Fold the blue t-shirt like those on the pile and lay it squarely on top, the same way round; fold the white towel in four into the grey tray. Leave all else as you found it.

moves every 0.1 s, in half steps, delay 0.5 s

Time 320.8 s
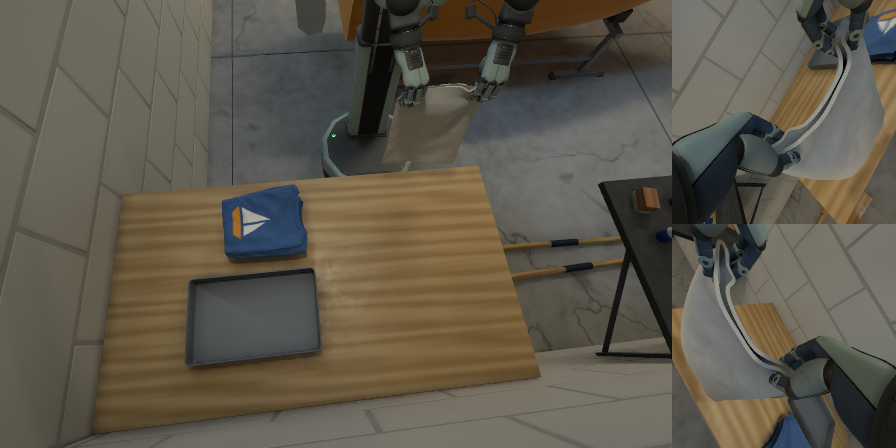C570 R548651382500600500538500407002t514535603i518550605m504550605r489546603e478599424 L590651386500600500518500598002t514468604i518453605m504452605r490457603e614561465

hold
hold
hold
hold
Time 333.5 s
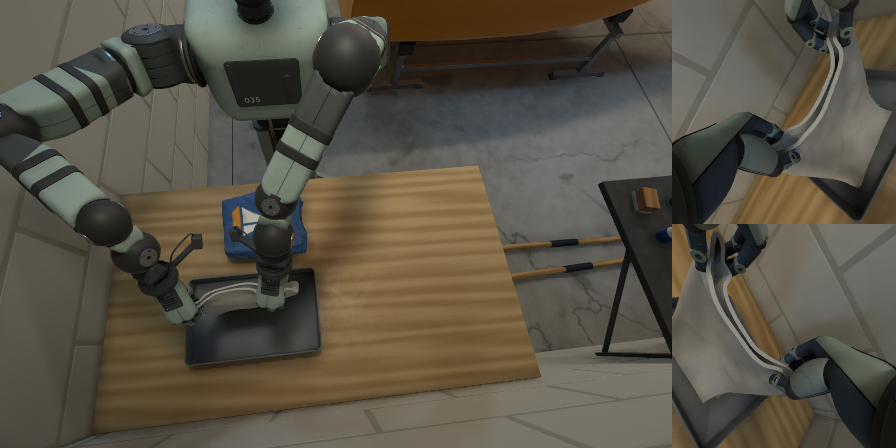C570 R432680268494599514537515408002t514535603i518550605m504550605r489546603e375611325 L473680274503599516517484597002t514468604i518453605m504452604r490457603e508584338

R505516468 L506518464
R505516466 L506518464
R505514468 L505516466
R506514472 L505514468
R502518475 L505516470498498500500
R502520475498500498500 L505520470496500501500
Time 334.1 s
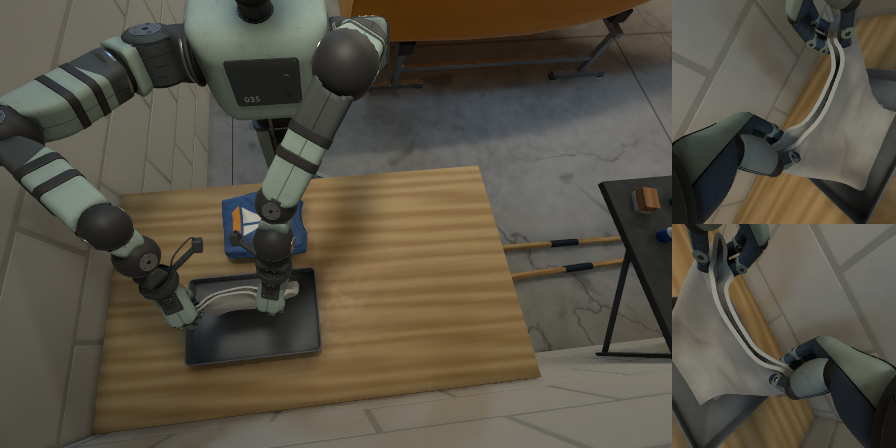C570 R432681266494599515537516408002t514535603i518550605m504550605r489546603e377612324 L473681271503599516517484597002t514468604i518453605m504452604r490457603e508587336

R502522473496500499500 L504524470496500501500
R504524472496500499500 L504524470496500501500
R504522472 L504524472496500501500
R503520477496500499500 L504520474496500501500
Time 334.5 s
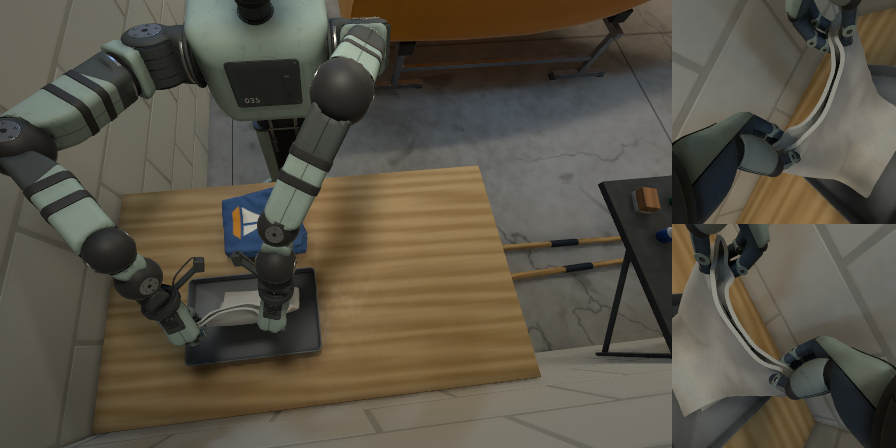C570 R433685259494599515537516408002t514535603i518550605m504550605r489546603e382613321 L474685264503599516517484597002t514468604i518453605m504452604r490457603e506593332

R503512487 L503512485
L503502497
hold
hold
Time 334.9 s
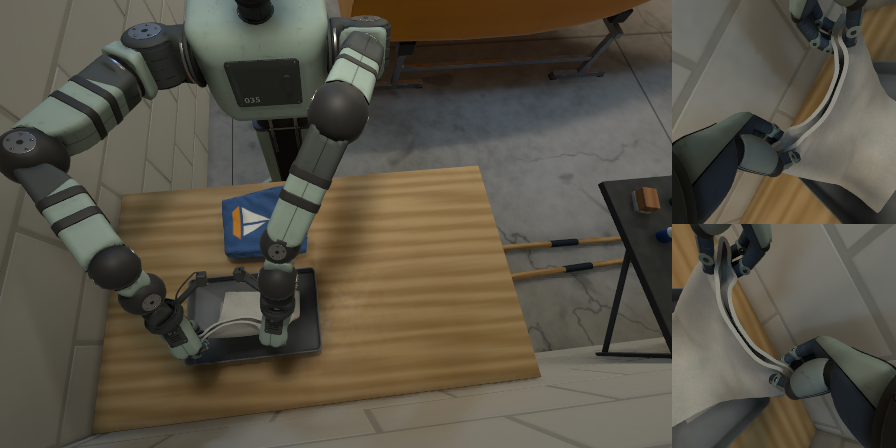C570 R433690252495599513537514408002t514535603i518550605m504550605r489546603e385617318 L475690256502599514517486598002t514468604i518453605m504452604r490457603e505601329

hold
hold
hold
hold
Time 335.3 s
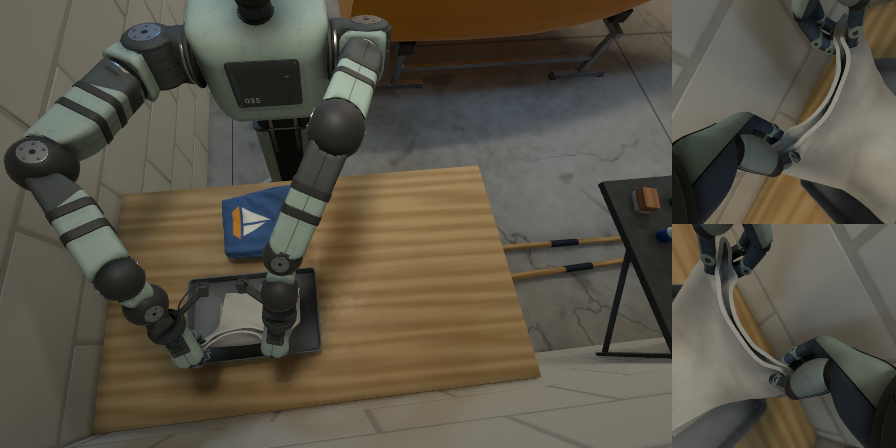C570 R434694248495599512537513408002t514535603i518550605m504550605r489546603e387619317 L475694252502599512517487598002t514468604i518453605m504452604r490457603e505606327

hold
hold
hold
R503498495 L502504502498498500500
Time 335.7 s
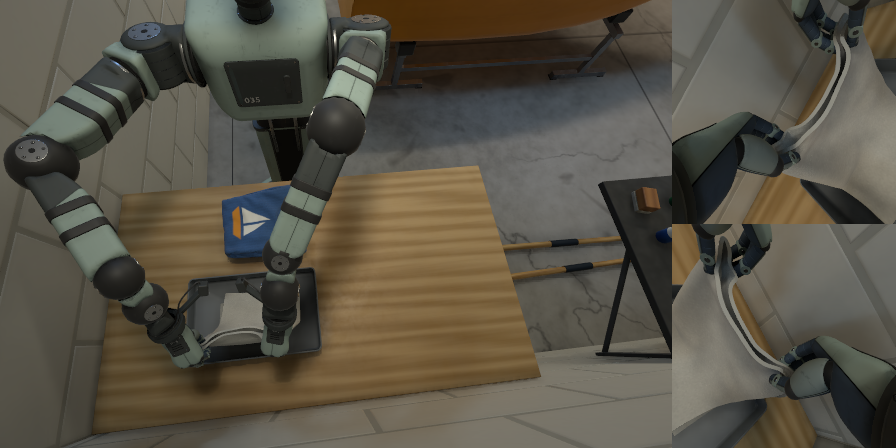C570 R433693248496599511537512408002t514535603i518550605m504550605r489546603e387619317 L475693252502599512517488598002t514468604i518453605m504452604r490457603e505606327

R503500487498498500500 L502510500
R504502483 L502512498496496501500
R502502483498496500500 L502510498
R503500485 L502512500496496499500
R503500487498498500500 L502510500
R503500493 L500506502498498500500
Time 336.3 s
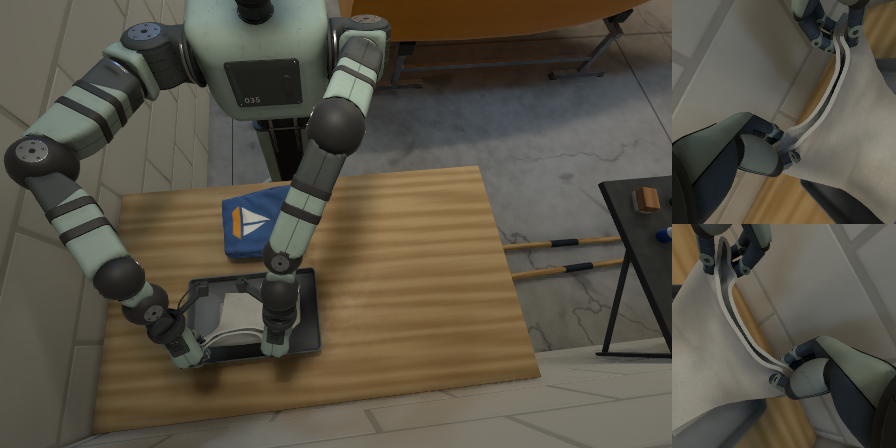C570 R433693247496599511537512408002t514535603i518550605m504550605r489546603e388619317 L475694252502599512517488598002t514468604i518453605m504452604r490457603e505606327

R502498500 L503500503
hold
hold
hold
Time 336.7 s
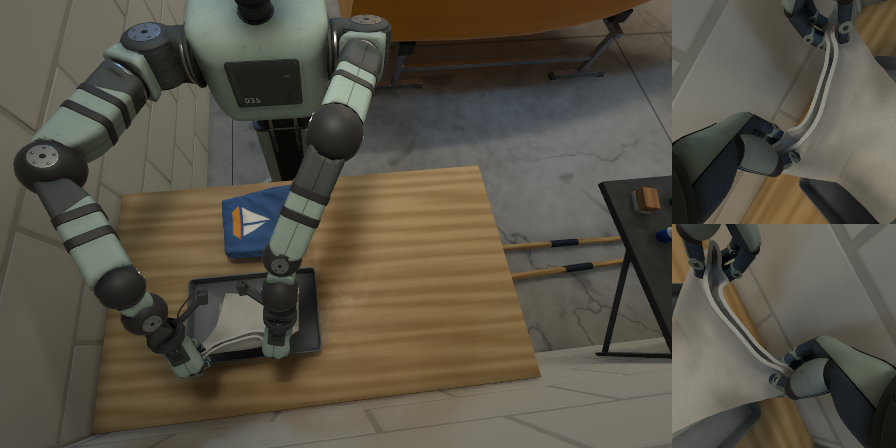C570 R434694244495599510539511409002t514535603i518550605m504550605r489546603e391620316 L475696251501599510515490598002t514468604i518453605m504452604r490457603e504609327

hold
R501498504
hold
hold
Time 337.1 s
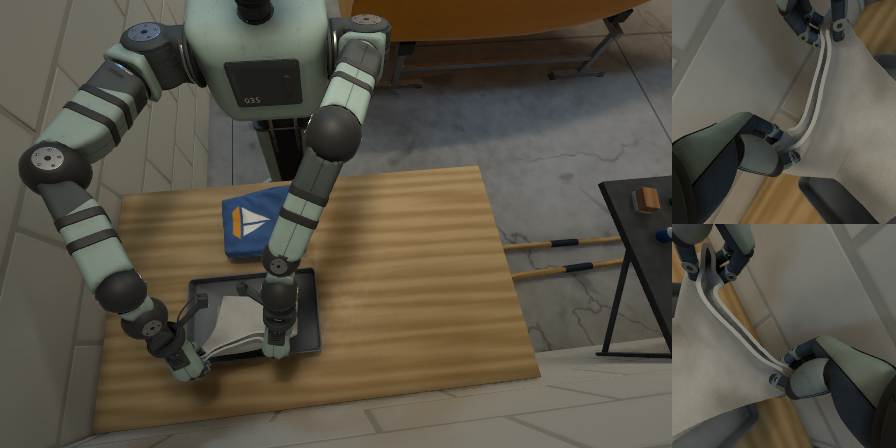C570 R434694242495599510540511409002t514535603i518550605m504550605r489546603e392620315 L475698250501600509514491599002t514468604i518453605m504452604r490457603e504609326

R500488518e490506502 L502484516500502500500
R499478531e476496510 L500470527
R496472538500502498500 L499462533500502500500
R498470537 L499464533502504500500
R500472537 L501466531
R500476535500502500500 L502468528502502500500
R499476533 L502466528502502500500
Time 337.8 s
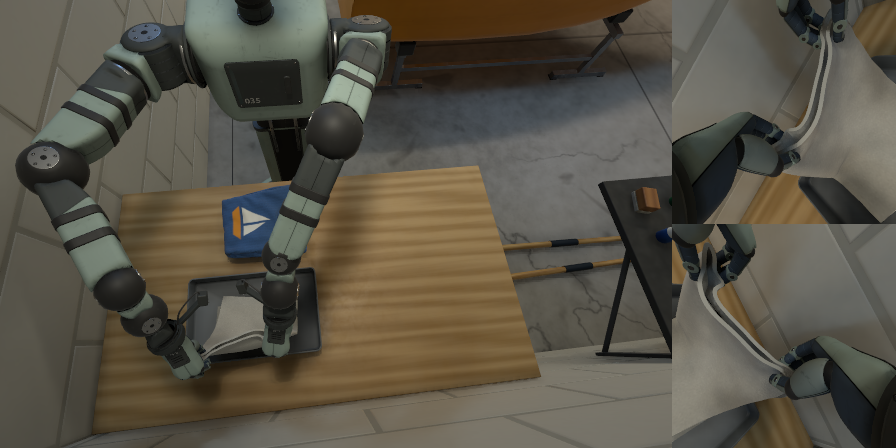C570 R434693244495599510540511409002t514535603i518550605m504550605r489546603e391620316 L475696252501600509514491599002t514468604i518453605m504452604r490457603e504608327

R497474533 L501466531
R498474535 L499470533500502500500
R498476537 L499476533
R498478537 L499478533
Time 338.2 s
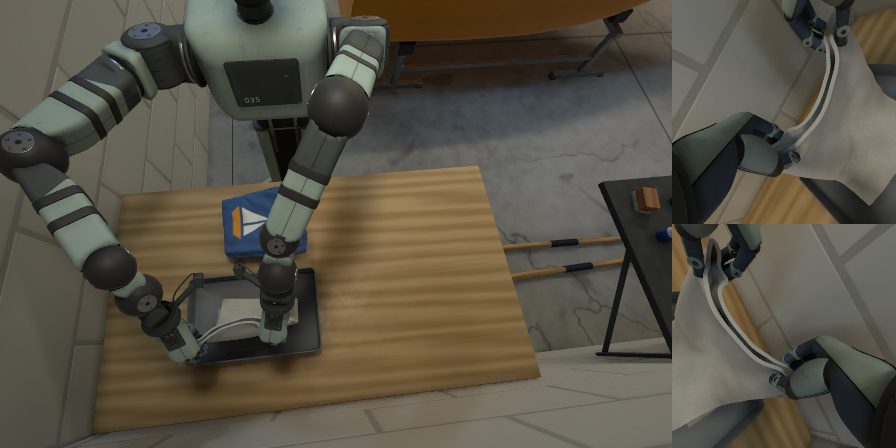C570 R433688251496599509539510408002t514535603i518550605m504550605r489546603e384617319 L474689258502600509516491598002t514468604i518453605m504452604r490457603e506598330

R500478537 L501478533
R500478535498500500500 L499478533
R498478535 L499478533498500500500
R498478537 L499478533
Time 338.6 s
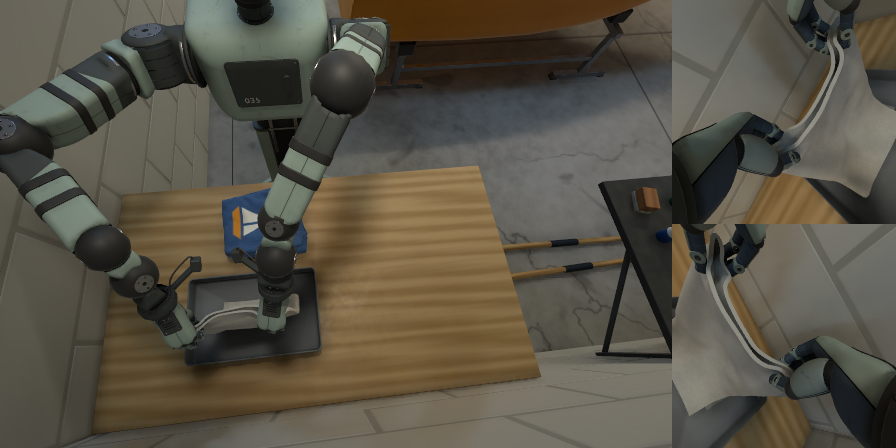C570 R433683258497600509538510408002t514535603i518550605m504550605r489546603e379614322 L474683264502600510517490598002t514468604i518453605m504452604r490457603e507591334

R498478537 L500478535
R498482537500500498500e482504512 L500482535
R499488539 L500488537498500500500
R497492542498500500500 L498492537
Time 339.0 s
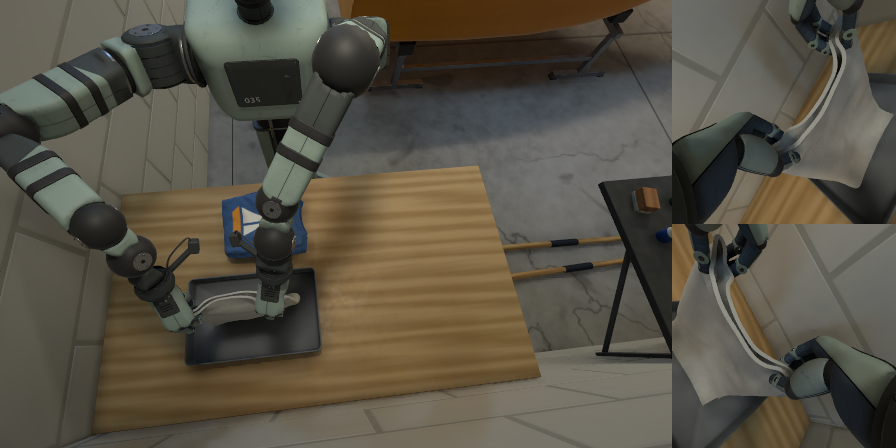C570 R432678265497600508538509408002t514535603i518550605m504550605r489546603e375611325 L473678271502600510517490598002t514468604i518453605m504452604r490457603e508585338

R499490539498500500500 L498492537
R497490540 L499490539
R498490537 L498490537498500500500
R499494525498500500500 L499494525
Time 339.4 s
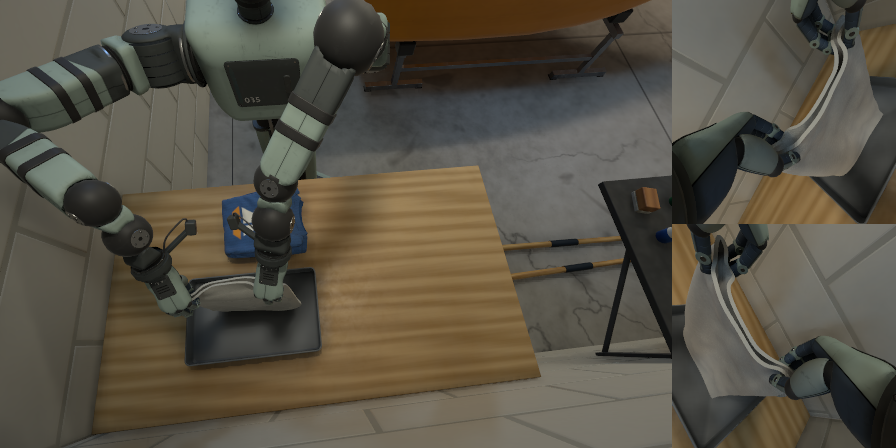C570 R431675273498600508538508408002t514535603i518550605m504550605r489546603e370610329 L473674277502600509517491598002t514468604i518453605m504452604r490457603e508579342

hold
R502498502500500500500 L502500502
R502500502
hold
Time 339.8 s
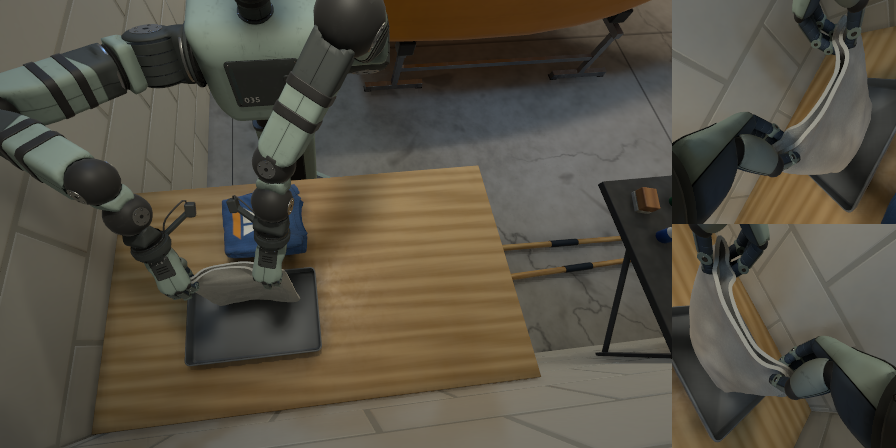C570 R431673279497600507538507408002t514535603i518550605m504550605r489546603e367609332 L472673284501600508517492598002t514468604i518453605m504452604r490457603e508575346

hold
hold
hold
hold
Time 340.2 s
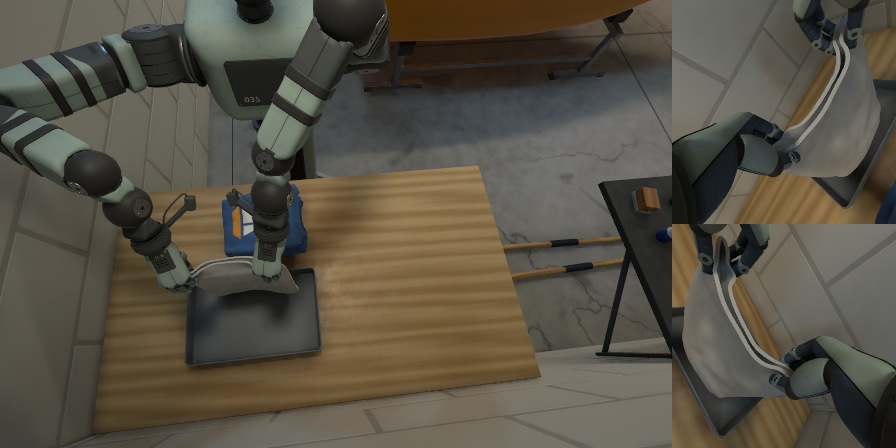C570 R430673282498600506538507408002t514535603i518550605m504550605r489546603e365609334 L472672287501600507517493598002t514468604i518453605m504452604r490457603e508574348

hold
R502498502
hold
hold
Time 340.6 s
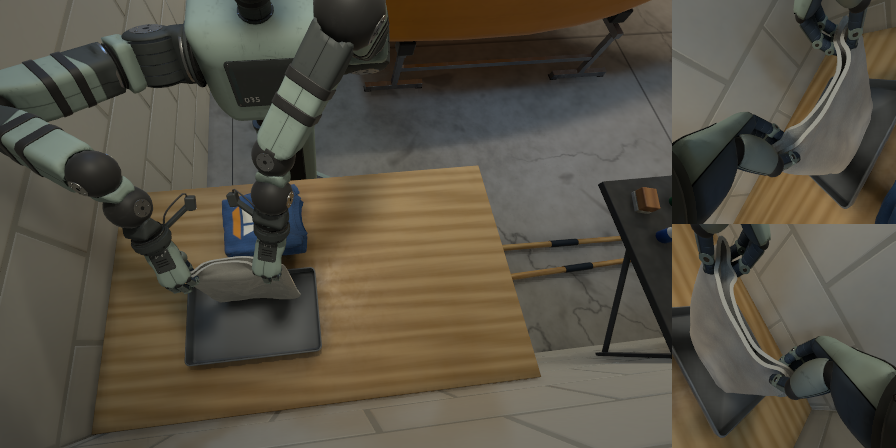C570 R430673283498600506538507408002t514535603i518550605m504550605r489546603e365609334 L472672287501600507517493598002t514468604i518453605m504452604r490457603e508574348

hold
hold
hold
hold
